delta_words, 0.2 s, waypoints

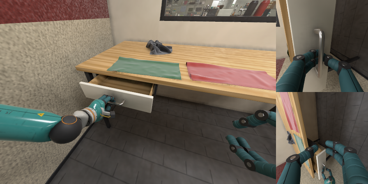R 230 205 99, 3 69 72, -18 71 -68, 18, tips 0 -18 146, 12 17 146, -12 17 147. L -136 344 329, 25 45 86, -13 89 -43, 0, tips 0 2 143, 12 -4 144, -12 -4 143. Base. Head 15 40. Camera 1053, 0 64 77, 100 0 0

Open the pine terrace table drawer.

R near 1 tipaway 0 open 1t500500500i500501500m500500500 L left 5 near 23 tipaway 0t500481488i500512494m500511494
